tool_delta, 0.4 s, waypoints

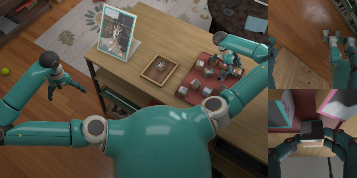R 496 1145 798, 51 82 -26, 46 0 89, 35, tips 0 -26 145, 12 26 146, -12 26 146. L -335 948 564, 0 100 0, 99 0 16, 126, tips 0 75 145, 12 -74 147, -12 -74 147. Base. Camera 1191, -4 85 52, 100 5 0

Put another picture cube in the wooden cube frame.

R518484424484508537485t500514496i500489497m500489497 L500500500
